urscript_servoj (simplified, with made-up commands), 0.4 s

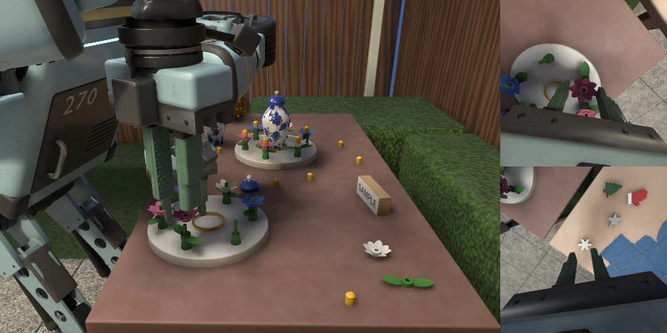R joints 129 64 -85 101 -82 104 -31, 483 -381 281, 0 0 -100, 94 -35 0, 27. L joints 114 -8 -99 94 86 -81 54, 354 -123 94, 0 0 -100, -75 -66 0, 49. Torso joints 402. Base. Camera 657 -695 461, -28 87 -40, 95 30 -1
right: servoj([2.2456, 1.1254, -1.4846, 1.7694, -1.4314, 1.8179, -0.5476])
right: rq_move(192)
left: servoj([1.9877, -0.1314, -1.7348, 1.6434, 1.5067, -1.4221, 0.9372])
left: rq_move(140)
set_torso([0.402])
set_base([0.000, 0.000, 0.0000])

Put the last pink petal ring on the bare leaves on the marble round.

left: servoj([1.9808, -0.1435, -1.7361, 1.6335, 1.5008, -1.4177, 0.9423])
left: rq_move(147)
